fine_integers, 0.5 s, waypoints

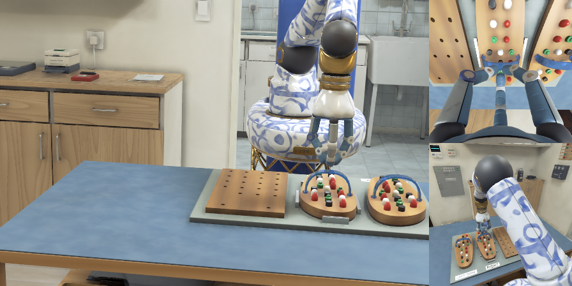R 571 88 914, 0 0 -100, 49 87 0, 7, tips 0 -12 147, 10 6 147, -8 5 147. Base. Camera 1938 19 1269, -96 -13 -24, -14 99 3
57052,8798,91400,8033,30331,-20,652,0,-1238,14657,1044,594,14709,-800,491,14708,0,0,0

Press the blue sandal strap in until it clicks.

57064,8810,91273,8033,30329,-19,0,0,-316,14453,44,6,14365,96,-25,14362,14,43,-1
